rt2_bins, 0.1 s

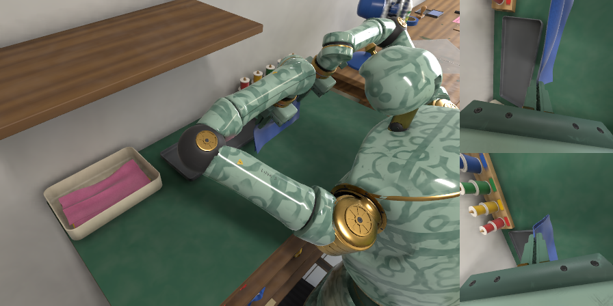R 512 -94 951, 42 0 -91, -91 0 -42, 3. L 508 92 948, 42 0 -91, -91 0 -42, 3. Base. Camera 77 623 1480, 52 -50 -69, -69 -72 0

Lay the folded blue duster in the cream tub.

0 128 128 128 128 128 128 244 128 128 128 128 128 128 242 128 142 128
